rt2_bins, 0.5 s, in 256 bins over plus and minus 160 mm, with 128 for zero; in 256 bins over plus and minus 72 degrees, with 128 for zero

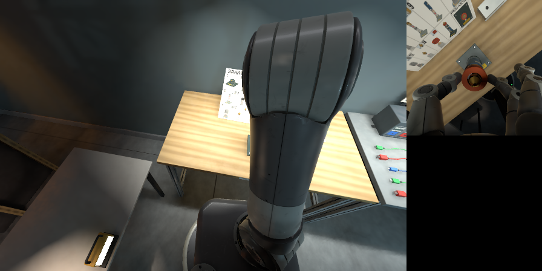R 521 -123 1040, 9 -12 -99, -79 -61 0, 54, tips 0 -39 176, 30 95 176, 0 38 178, -30 95 176. Base. Head 4 55. Camera 12 162 1605, 58 4 -82, 7 -100 0

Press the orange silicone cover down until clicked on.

0 128 128 128 128 128 128 139 128 122 128 128 148 116 128 133 128 128 147 116 128 128 128 128 128
